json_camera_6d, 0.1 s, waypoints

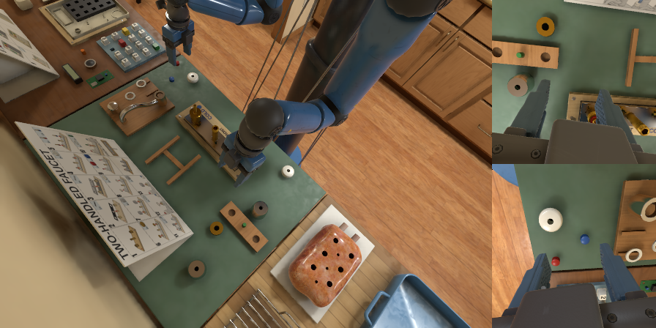R -229 -375 893, -19 42 89, -59 68 -44, 62. L -39 22 679, -34 50 80, -63 -75 21, 58. Base. Camera 1702, 13 -40 -91
{"right": {"position": [-0.229, -0.375, 0.893], "rotation": [0.785, 0.608, -0.119, -0.590, 0.677, -0.440], "gripper": 0.062}, "left": {"position": [-0.039, 0.022, 0.679], "rotation": [-0.703, 0.429, -0.568, -0.627, -0.750, 0.209], "gripper": 0.058}, "base": [0.000, 0.000, 0.000]}

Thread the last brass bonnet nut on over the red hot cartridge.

{"right": {"position": [-0.229, -0.374, 0.893], "rotation": [0.781, 0.611, -0.126, -0.596, 0.672, -0.439], "gripper": 0.062}, "left": {"position": [-0.046, 0.048, 0.689], "rotation": [-0.710, 0.427, -0.560, -0.621, -0.755, 0.210], "gripper": 0.058}, "base": [0.001, 0.000, 0.000]}
